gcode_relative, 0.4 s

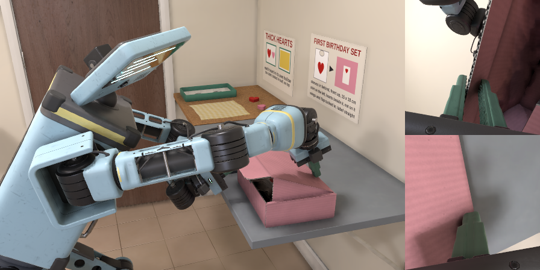R 748 -133 101, 37 14 -92, 93 -1 38, 0. L 517 -72 154, 88 -4 48, 48 -3 -88, 18. Base. Camera 170 -1101 672, 21 90 -37, 97 -24 -4

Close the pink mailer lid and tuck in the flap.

T2 G91 G1 X5.4 Y-0.3 Z-10.9 A0.4 B3.5 C-0.5 S25.5
